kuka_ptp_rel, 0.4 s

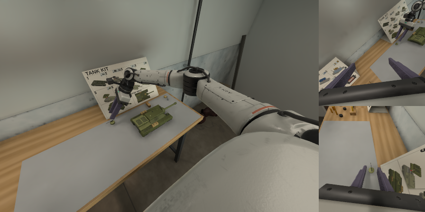R joints 83 24 -92 53 -61 61 -60, 638 -74 72, 12 58 -81, 98 -20 0, 40. L joints 62 75 -20 128 -95 86 10, 466 296 351, 71 -23 -66, -50 -83 -25, 128. Torso joints 378. Base. Camera 139 -48 512, 61 -43 -67, -58 -81 0

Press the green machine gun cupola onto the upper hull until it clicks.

R: PTP_REL {A1 -0.53, A2 -1.23, A3 0.22, A4 -2.00, A5 0.45, A6 0.67, A7 -1.15}
L: PTP_REL {A1 -0.10, A2 0.06, A3 0.02, A4 -0.07, A5 0.01, A6 -0.10, A7 -0.09}
